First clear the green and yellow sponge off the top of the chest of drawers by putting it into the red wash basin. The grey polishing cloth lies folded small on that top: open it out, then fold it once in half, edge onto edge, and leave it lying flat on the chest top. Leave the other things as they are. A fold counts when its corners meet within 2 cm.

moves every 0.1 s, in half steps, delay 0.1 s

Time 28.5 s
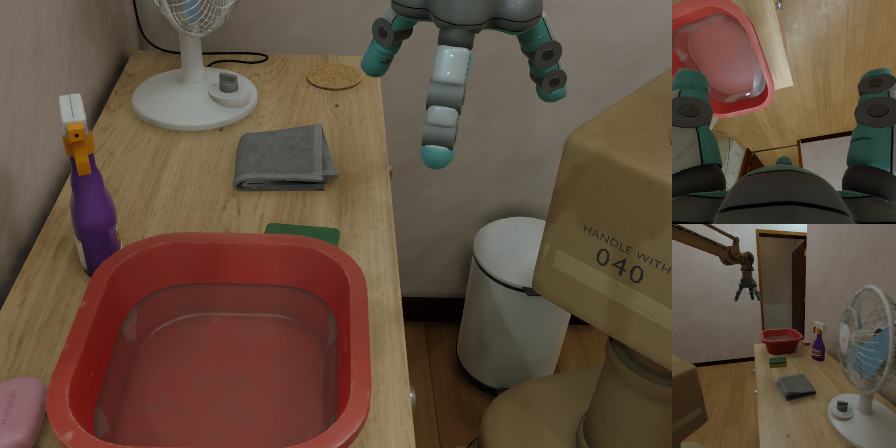C538 R523569376500600500571500430133t500420620i570540620m430540620e609500442

hold
R496506510500506500500t500504500i497498500m503498500
R487516523500518500500t500507500i494496500m506496500
R474530543500534500500t500510500i492495500m508495500
R463544561500548500500t500510499i491495499m509495499
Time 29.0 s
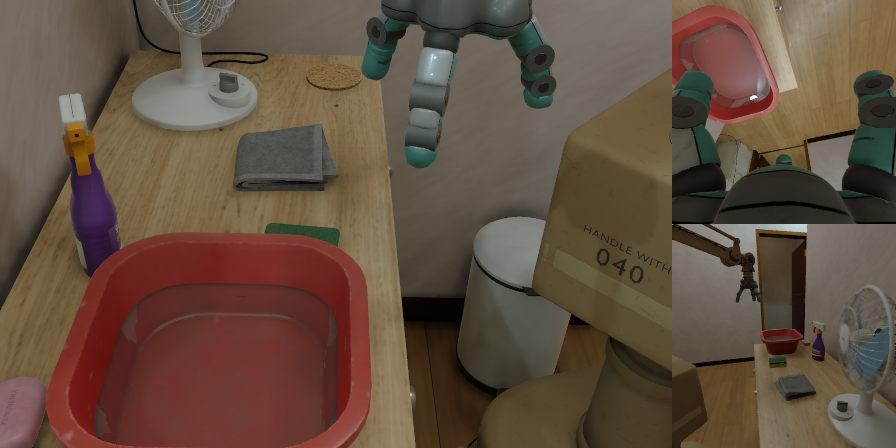C538 R521572380500600500564500423129t500425620i565537620m435537620e608500442

R455556576500560500500t500511499i491495499m509495499
R448564588500570500500t500511499i491495499m509495499
R444568592500572500500t500510500i491495500m509495500
R444570592502570500500t500505501i494497501m506497501
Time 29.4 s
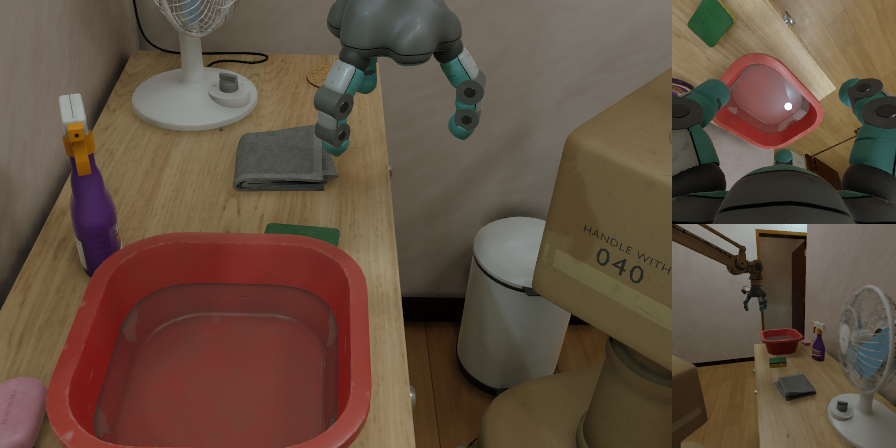C538 R511585397500600499521499402104t500438619i554531619m446531619e604501445

R448574586502566500500t500514500i482490499m518490499
R453578582502562500500t500502500i498499500m502499500
R457580576500554500500t500506499i493496499m507496499
R459582568500546500500t500496500i505503500m495503500
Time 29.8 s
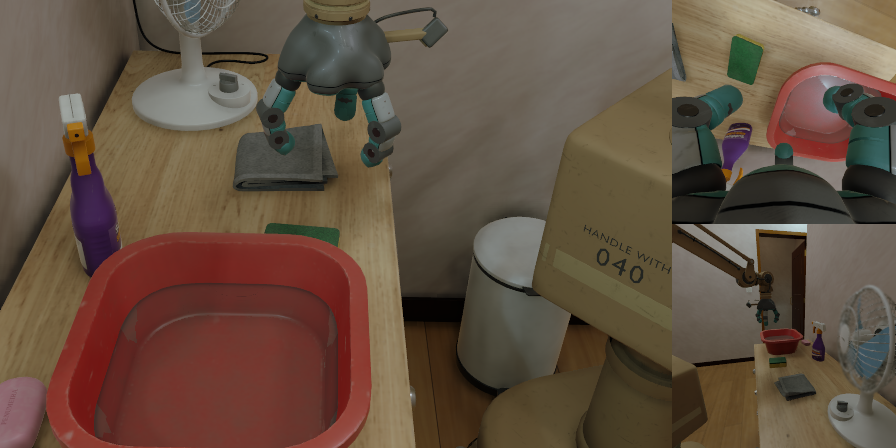C538 R500602415500600500473500404083t500447620i544526620m456526620e594505446

R464580559502540500500
R468580553502534500500
R476566543500526500500
R483548529500518500500
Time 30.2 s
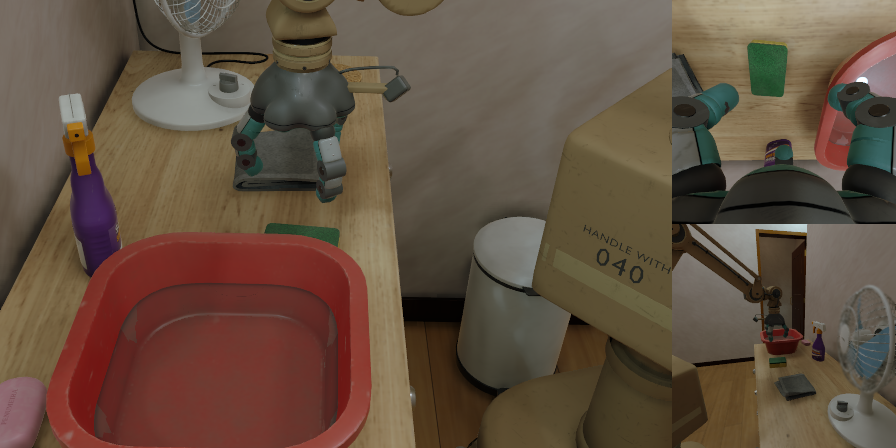C538 R492620428500600500447500415090t500444620i548528620m452528620e582512448

R491526514502510500500
R498510504
hold
hold
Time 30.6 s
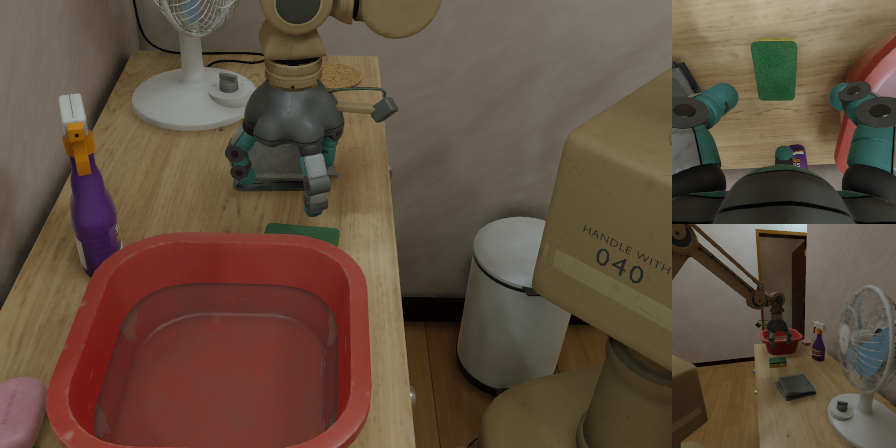C538 R490625431500600500441500419091t500444620i548528620m452528620e577515449

R500498500
hold
hold
R500498500
hold
R500498500
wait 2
R500518504
R498542508
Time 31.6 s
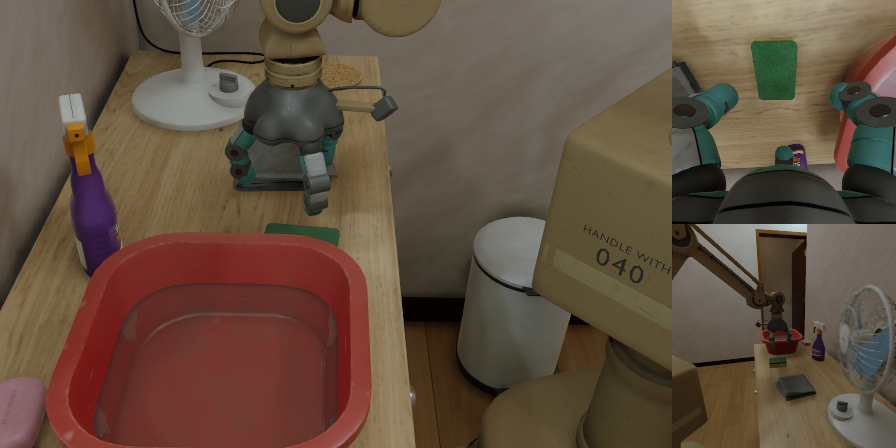C538 R490624431500600500441500419091t500444620i548528620m452528620e577515449

R496564512
R495578514
R496578512500498500500
R496570510
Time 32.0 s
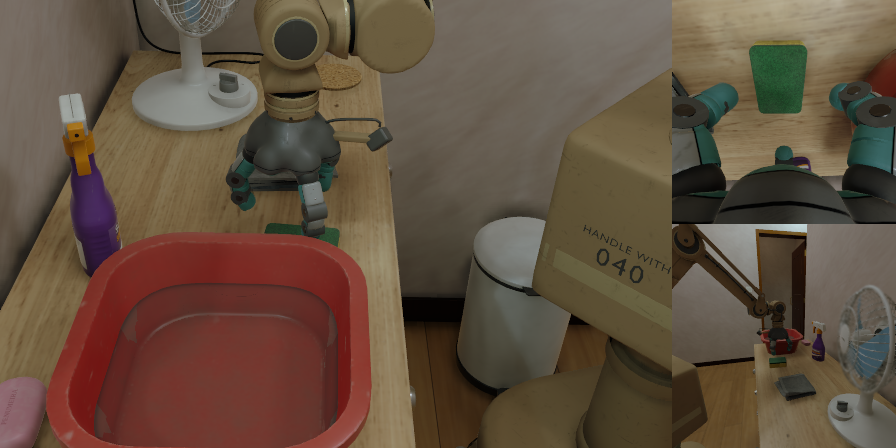C538 R489637433500600500441500419091t500444620i548528620m452528620e570521448

R500556506
R500546502
R500534500
R500528500
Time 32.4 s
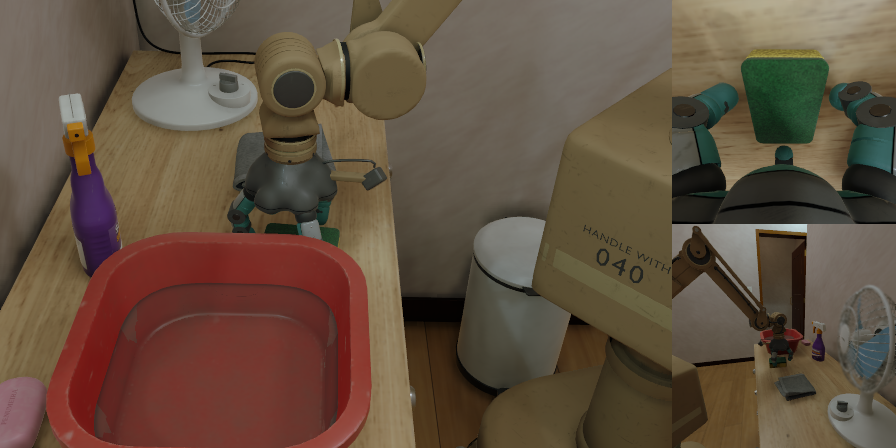C538 R489651434500600500442500419091t500444620i548528620m452528620e563529448

R502522500
R500520500
R500514500500500500500
R500514500
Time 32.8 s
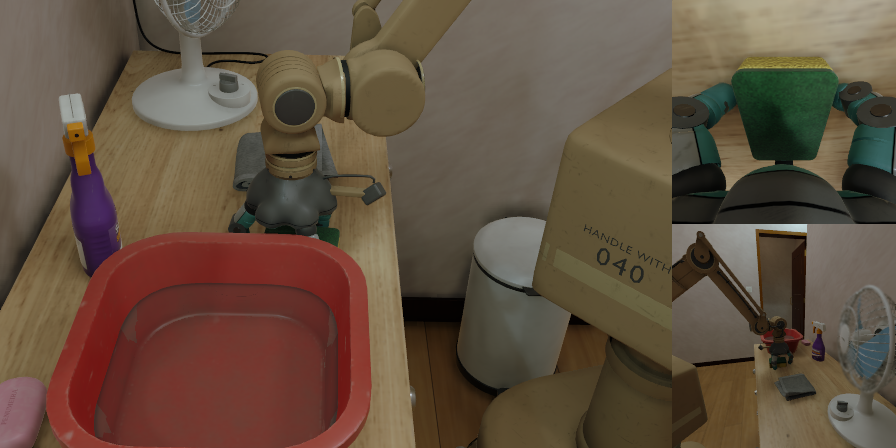C538 R489655434500600500442500419091t500444620i548528619m451528619e561532447

hold
hold
R500504500t500503500i497498500m503498500
R500496500t500507500i494496500m506496500
R500494500t500510500i491495500m509495500
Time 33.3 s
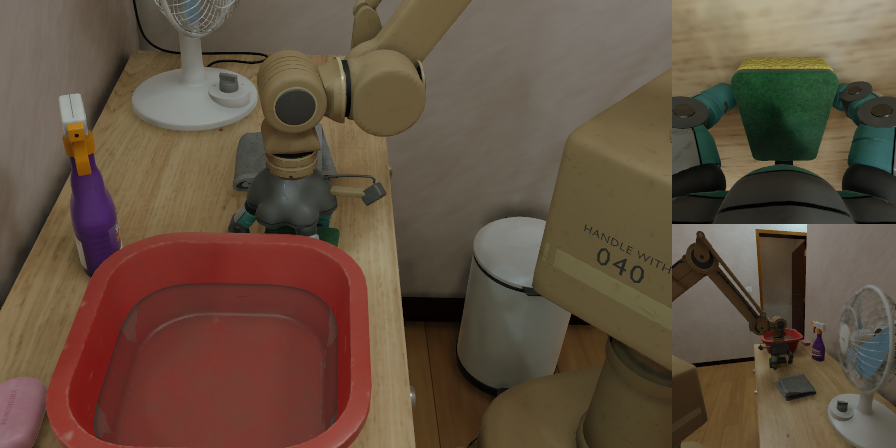C538 R489655434500600500442500419091t500444620i548528619m451528619e561532447

Rt500505500i496497500m504497500
Rt500505500i496498500m504498500
R500498500t500502500
Rt500505499i494497499m505497499
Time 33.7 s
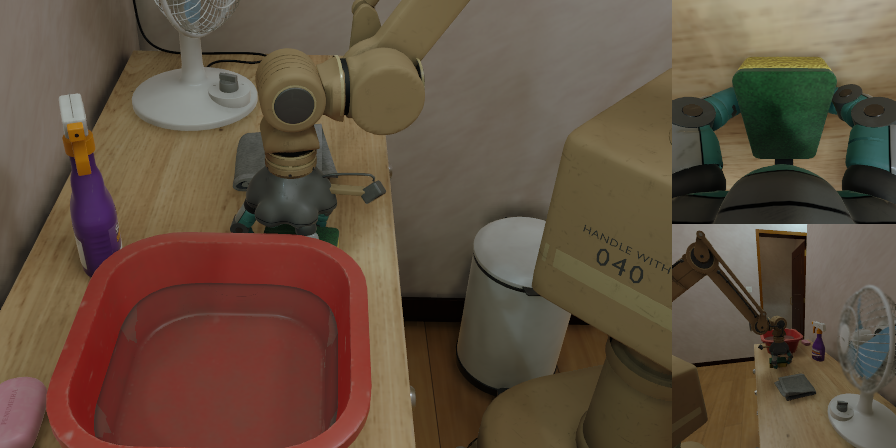C538 R489654434500600500442500419076t500452620i542524619m458524619e562531447

Rt500506499i492496499m507496499
hold
Rt500505499i493496499m506496499
Rt500505499m506497499
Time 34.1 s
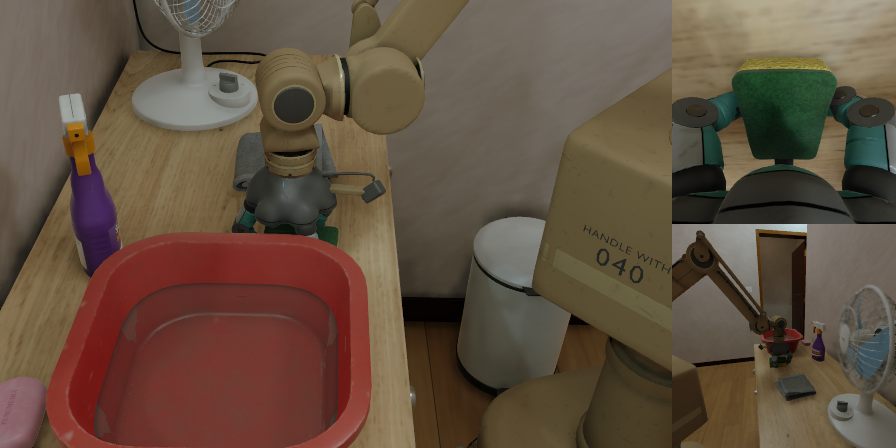C538 R489654434500600500442500419067t500456619i538522619m462522619e562531447

Rt500505499i494497499m506497499
Rt500505499
Rt500505499i494497499m505497499
hold
Rm505497499
Rt500504500i495497499
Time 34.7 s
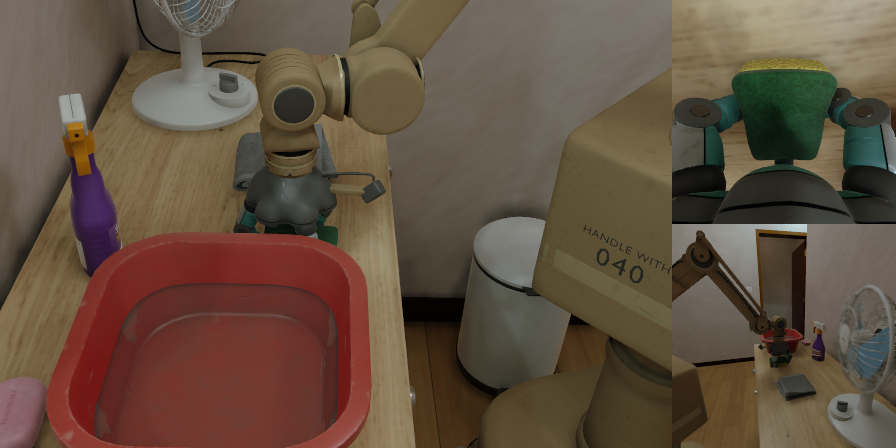C538 R489654434500600500442500419060t500460619i535520619m465520619e562531447

hold
Rt500505499i494497498
Rm505497499
Rt500505499
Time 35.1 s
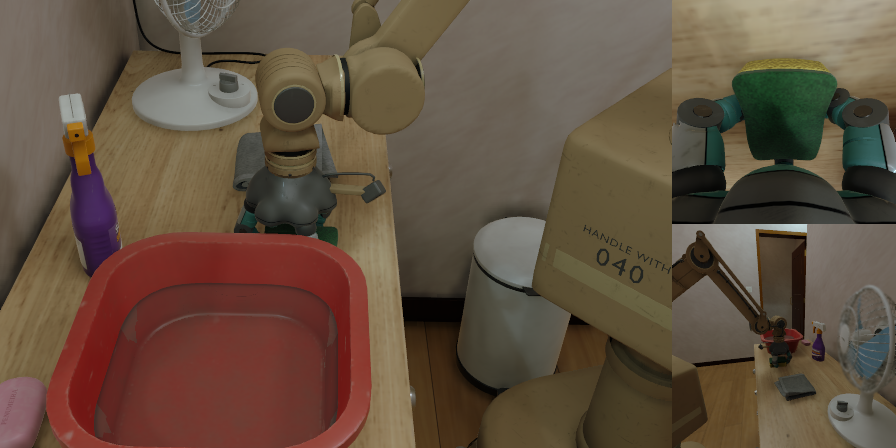C538 R489654434500600500442500419058t500461619i534520619m466520619e562531447

hold
R500496500i494497499
R500480498
R500460498t500503499i496497499m503498499
R500434498t500502499i497498499m502499499
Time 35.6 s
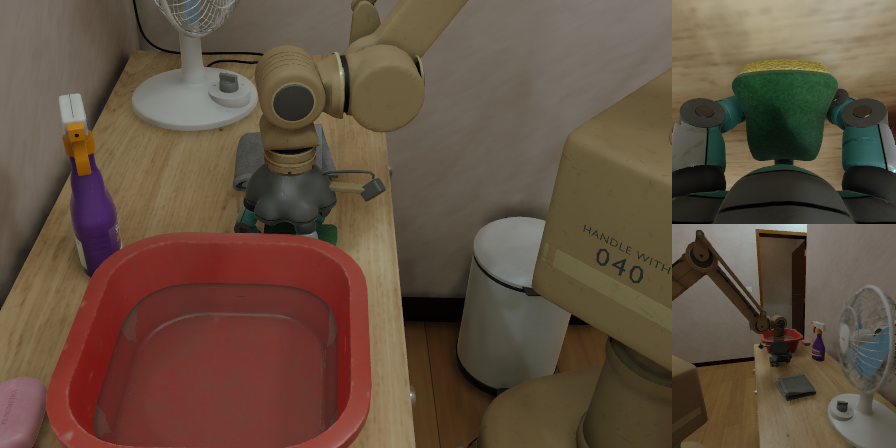C538 R489652434500600500442500419056t500462619i534519619m467519619e562530447

R500414496t500502500i498499500m502499500
R498406490t500501500m501499500
R497406482
R492412462i498499499
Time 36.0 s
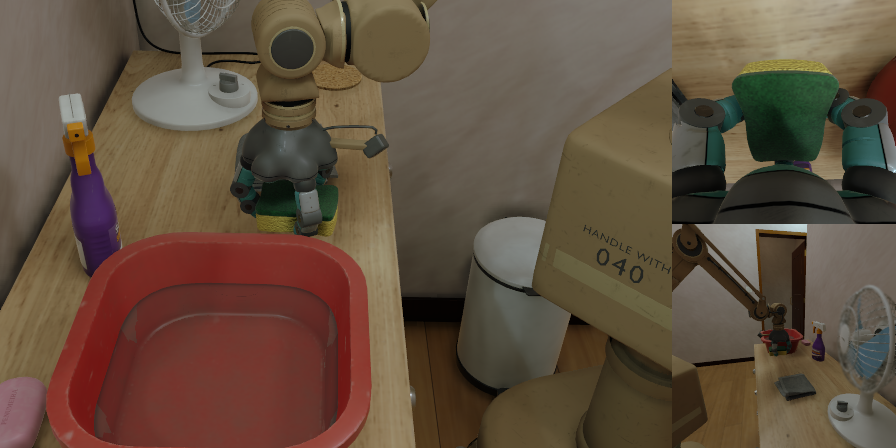C538 R489635433500600500442500419058t500461620i535520620m466520619e571521449

R487424439500498500500m502499499
R480450413
R476472395500496502500t500502500m502499500
R475486387t500503499i496498499m503498499
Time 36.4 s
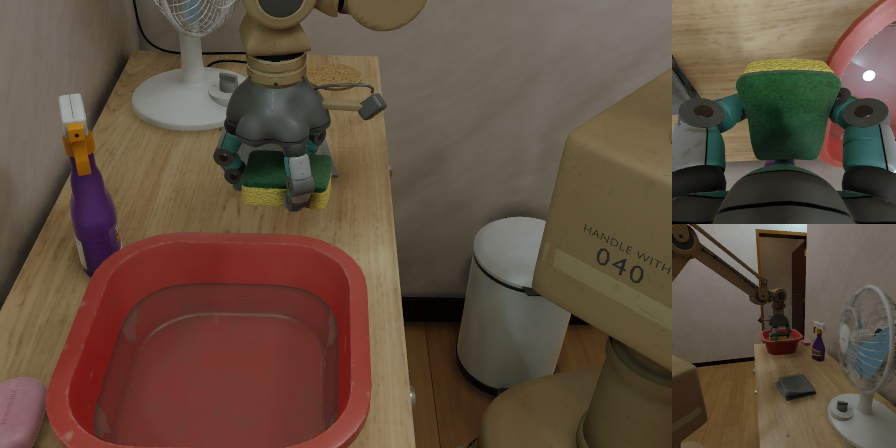C538 R486619420501600501443501418060t500461620i536521620m465520620e576517445

R475494387498496500500t500504499i495497499m504498499
R473496387498496500500
R473500389
R476512395500498500500t500503499
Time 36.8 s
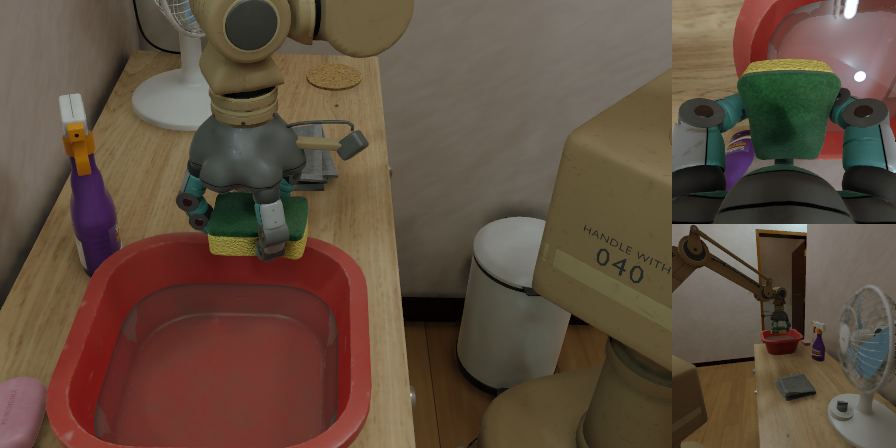C538 R480617396500600500445501416059t500461620i535520620m465520620e572524434

R480528409500496500500t500502499i497498499m503498499
R485550435
R492568464498498502500m502499499
R497576486m503498499
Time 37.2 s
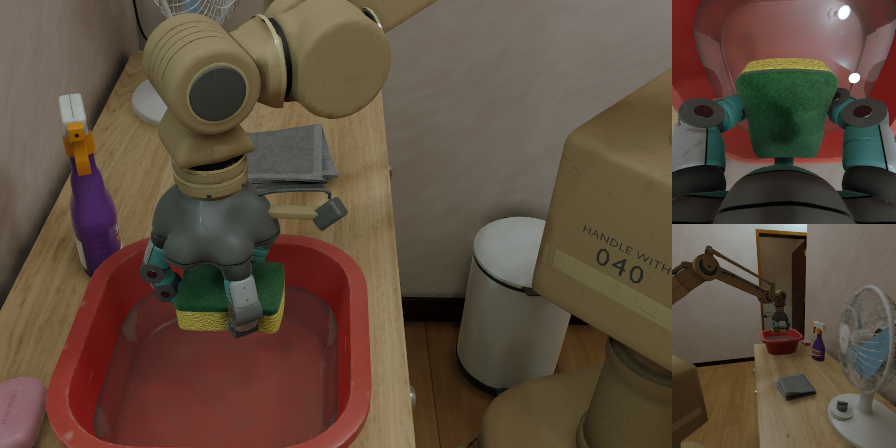C538 R476624376501600501447501415059t500461620i535520620m465520620e566537424

R500574496t500503499i495497499m504498499
R502560500t500505499i494497498m506497499
R500542500i494496498
R500520500
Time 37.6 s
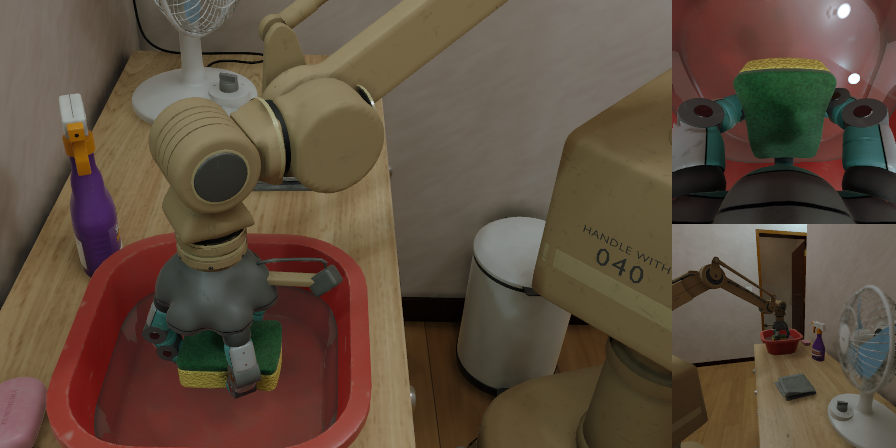C538 R476639374500600500447500415059t500461619i535520620m465520619e562544422

Rt500503499i496497499m504498499
Rm503498499
Rt500502499i497498499m502499499
Rt500501500i497499500
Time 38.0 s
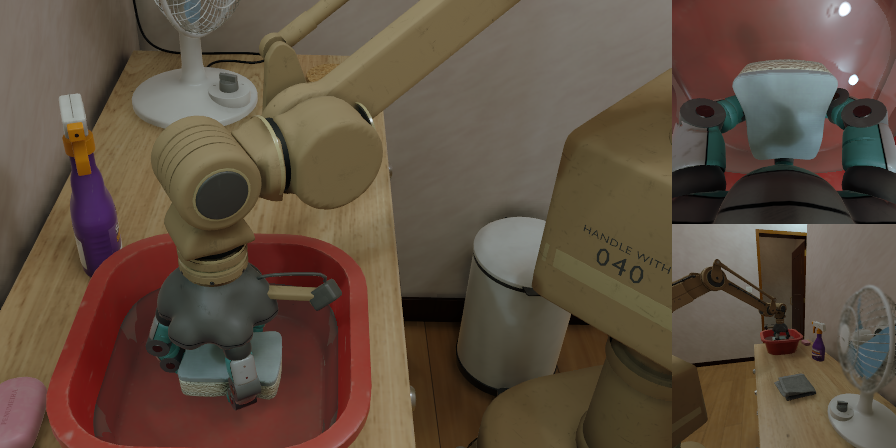C538 R475642374500600500447500415057t500462619i534520620m466519620e562546421

Rt500498500i501500500m498501500
Rt500491500i507504500m493504500
Rt500487500i510506500m489506500
Rt500488500i509505499m490506500
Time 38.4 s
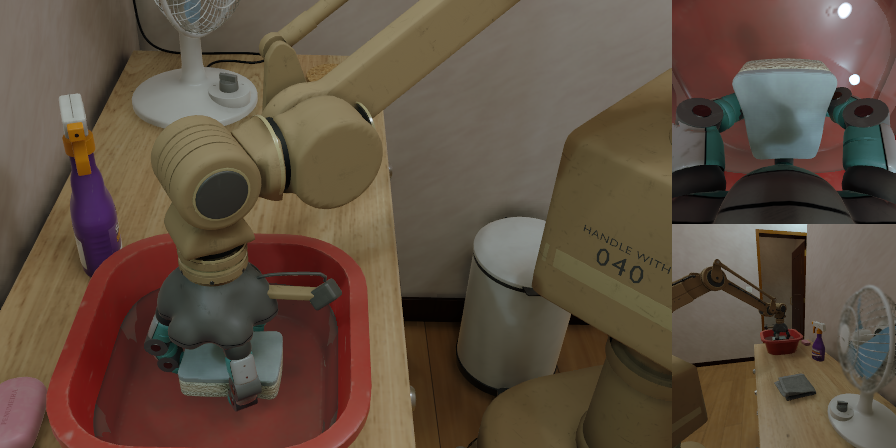C538 R475642374500600500447500415065t500457620i538522620m463522620e562546421

Rt500491500i508504499
Rt500497500i504502500m497502500
Ri501501500
hold
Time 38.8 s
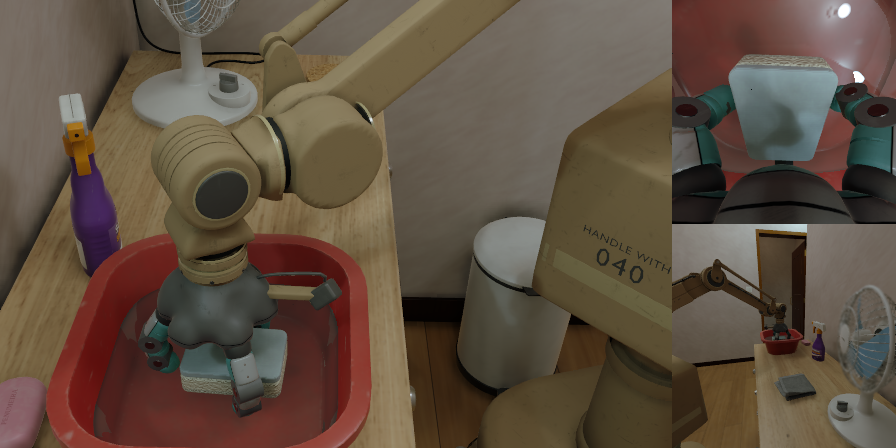C538 R475642374500600500447500415087t500446620i547527620m454527620e562546421

hold
hold
hold
R500496500
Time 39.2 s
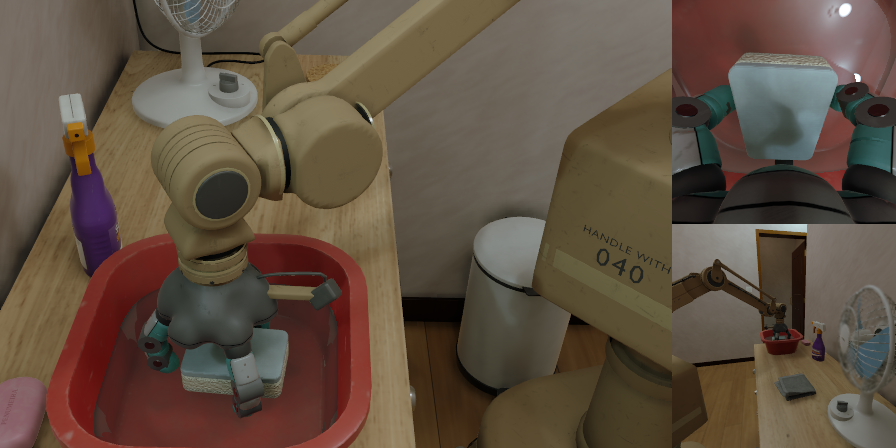C538 R475642374500600500447500415087t500446620i547527620m454527620e562546421

R500478500
R502456502
R502430504
R501414512t500502500i499499500m501499500
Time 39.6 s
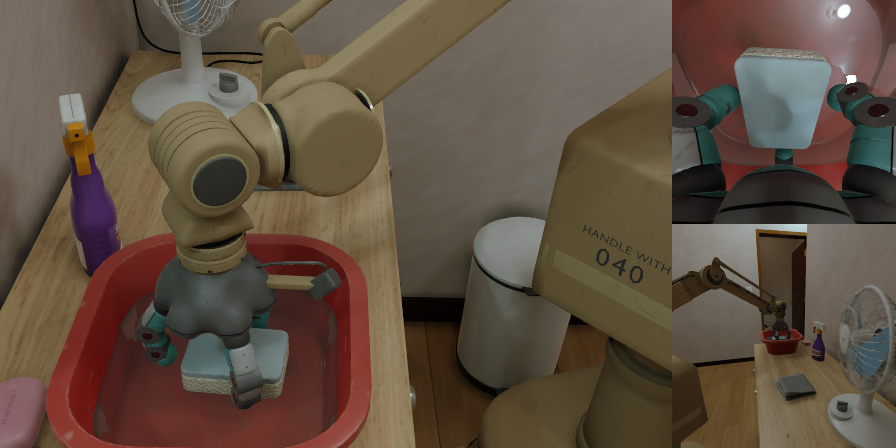C538 R475637374500600500447500415087t500446620i547527620m454527620e563543422

R504418538t500505500i496497500m504497500
R509434570t500508500i493496500m507496500
R512462601500498500500t500510500i490494500m510494500
R513486617t500511500i489494500m511494500
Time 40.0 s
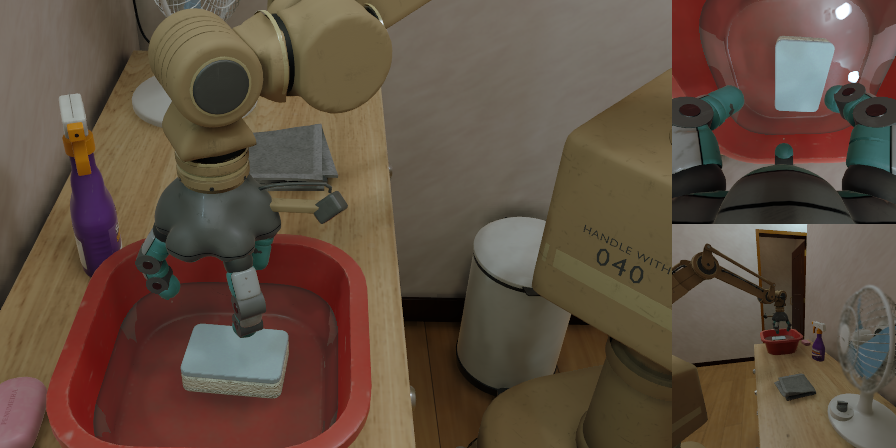C538 R476620382500600500447500415079t500450620i544525620m457525620e568532428

R513498625500498500500t500512500i489494500m511494500
R515500627t500512500i489494500m511494500
R515500627500498500500t500512500i489494500m511494500
R515502625t500505499i495497499m505497499
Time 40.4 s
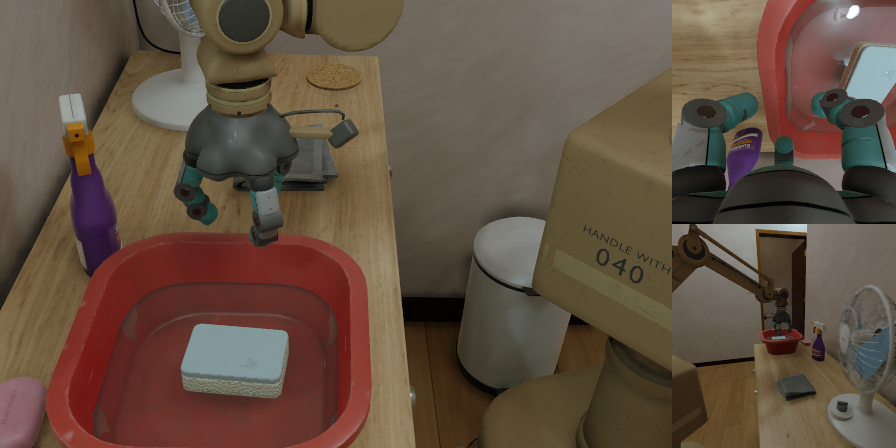C538 R479619409500600500448499414053t500464620i532519620m468518620e572522440

R513508623502498498500t500511495i486492492m514492492
R513514621502498498500t500503500i497498500m503498500
R513518617t500501500i498499500m502499500
R513522613502498500500t500507497i491495495m509495495
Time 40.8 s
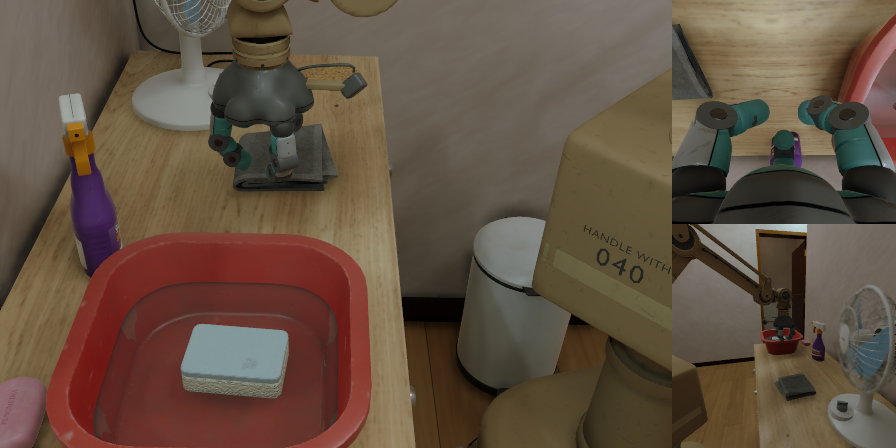C538 R482621436500600500450500414029t500474618i522512617m479512617e574517451

R511526609t500500501i501501501m499501501
R512532607t500501499i498499499m502499499
R512534607t500505497i493496495m507496495
R512534607t500498501i503502502m497502502
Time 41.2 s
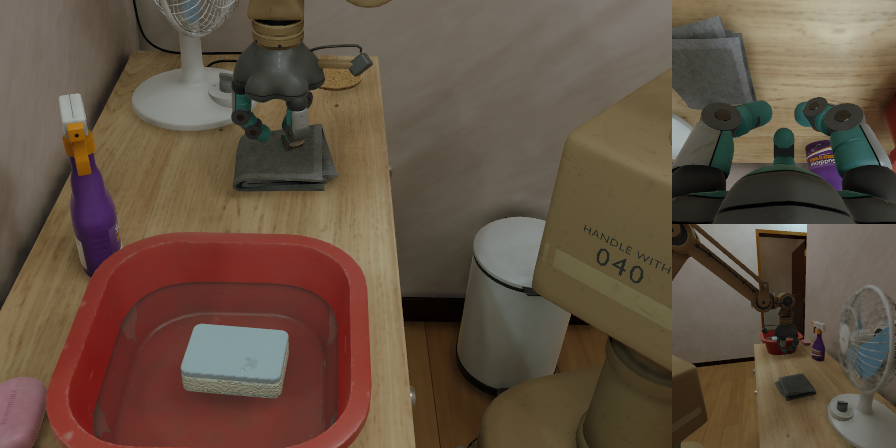C538 R485627460500600500451500413026t500476618i520512617m480511617e573517460

R512532601
R510528591
R507522568
R504514546t500499501
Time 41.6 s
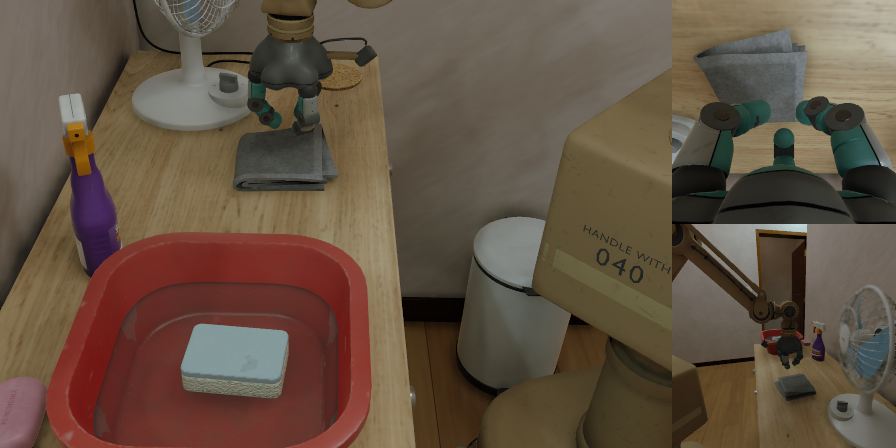C538 R487634482500600500451500413029t500474619i522512618m479512619e571520470

R503506522
hold
hold
hold
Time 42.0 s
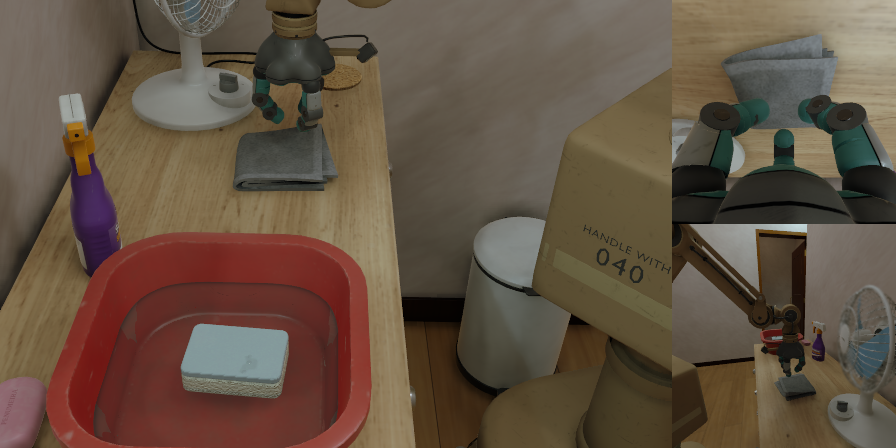C538 R488636488500600500451500413032t500473620i523513619m478513619e570521473

hold
hold
hold
hold
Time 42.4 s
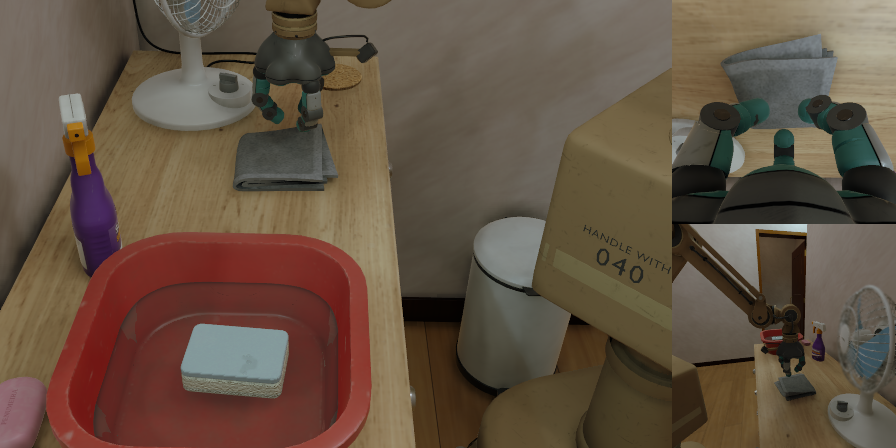C538 R488636488500600500451500413032t500473620i523513619m478513619e570521472

hold
hold
hold
hold
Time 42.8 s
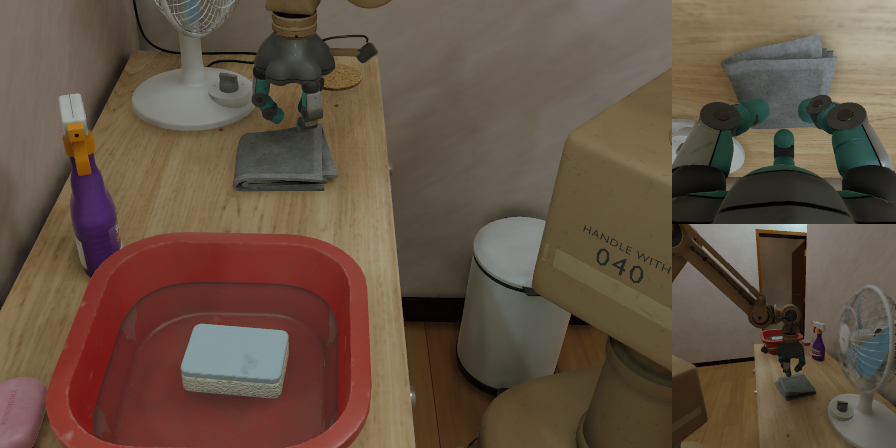C538 R488636488500600500451500413032t500473620i523513619m478513619e570521472

hold
hold
hold
hold
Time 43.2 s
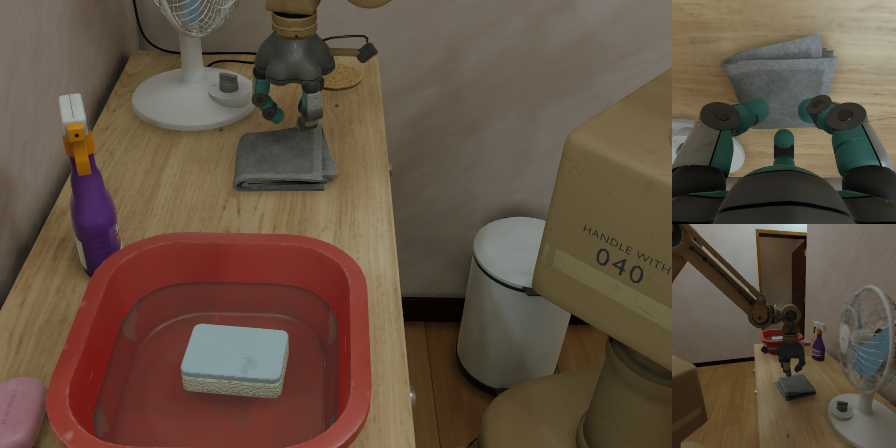C538 R487636488500600500451500413032t500473620i523513619m478513619e570521472

hold
hold
hold
hold
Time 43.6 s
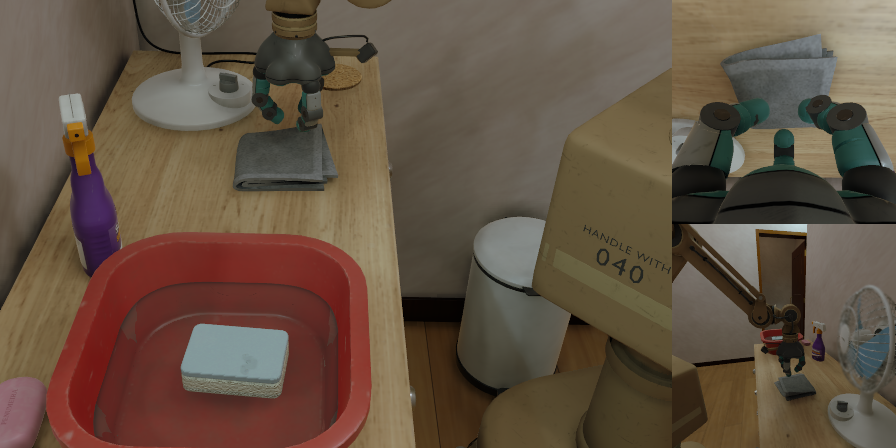C538 R487636488500600500451500413032t500473620i523513619m478513619e570521472

hold
hold
hold
hold
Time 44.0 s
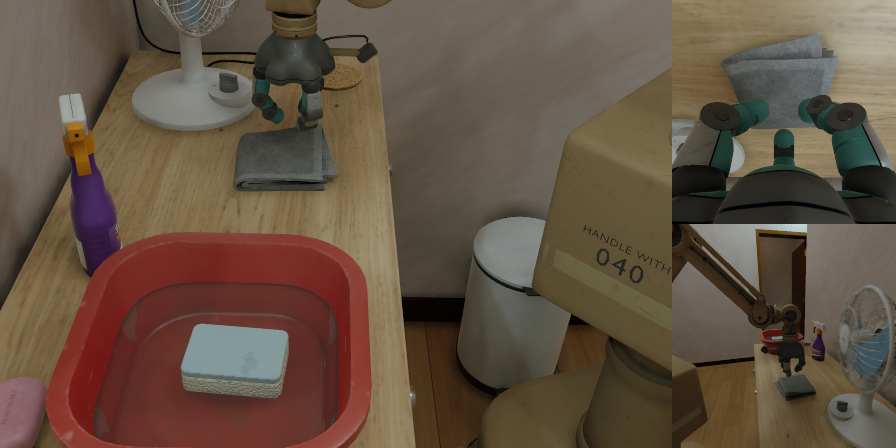C538 R487636488500600500451500413032t500473620i523513619m478513619e570521472

hold
hold
hold
hold
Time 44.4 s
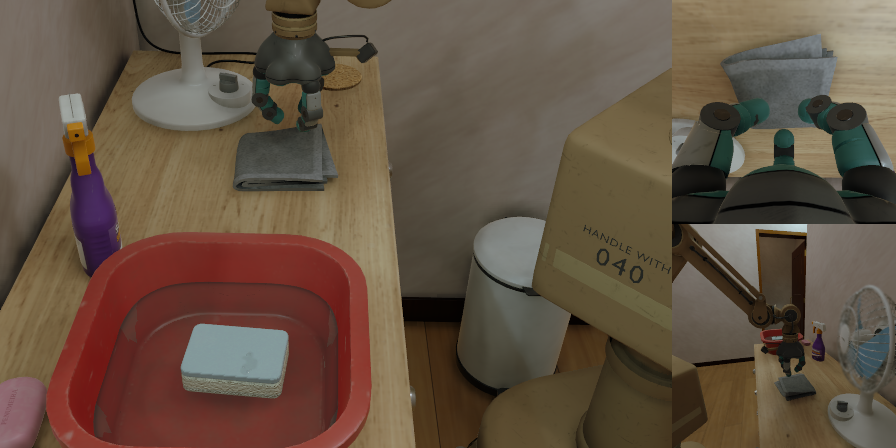C538 R487636488500600500451500413032t500473620i523513619m478513619e570521472

hold
hold
hold
R502518500
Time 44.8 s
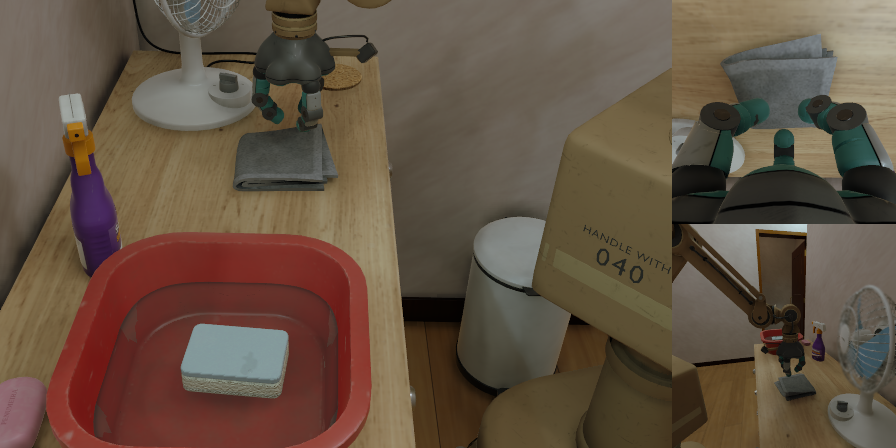C538 R487636488500600500451500413032t500473620i523513619m478513619e570521472

R504538502
R504550502
R504550502
R504540502
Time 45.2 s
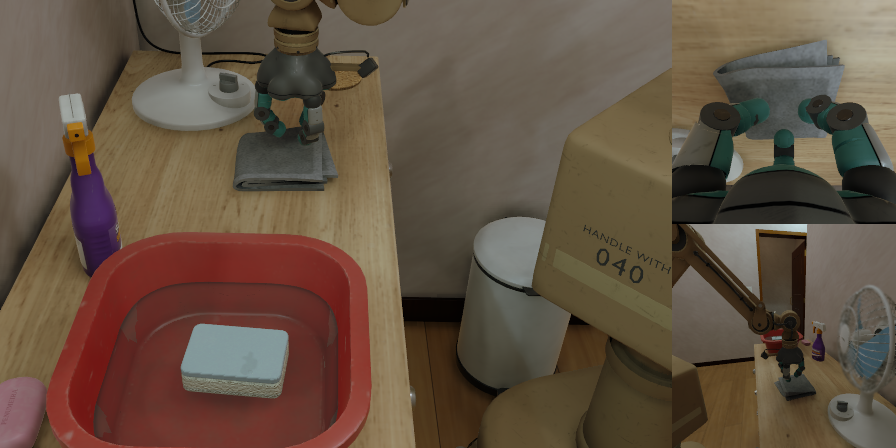C538 R488643488500600500451500413032t500473620i523513619m478513619e567525473

R502530500
R500522500
R500518500
R500512500
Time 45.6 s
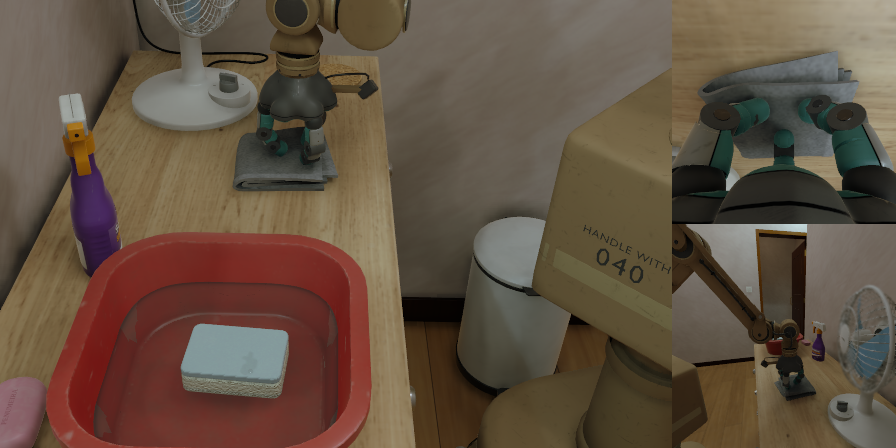C538 R488650488500600500451500413032t500473620i523513619m478513619e563529474

Rt500502500i499500501m501500501
R500500500t500502499i498499499m502499499
R500498500t500509495i490494493m511494493
Rt500516490i480489484m520488484
